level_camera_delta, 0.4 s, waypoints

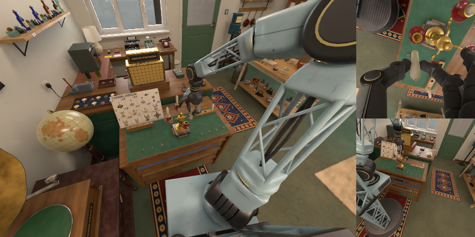R 91 563 558, 0 100 2, -55 -2 84, 13, tips 0 -20 175, 30 95 176, 0 16 178, -30 95 176. Base. Head -8 49. Camera 909, 0 75 66, 100 0 0

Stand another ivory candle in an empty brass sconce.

R466515484499500501487t500510496i500501500m500484493r500500500 B500500500 E499500
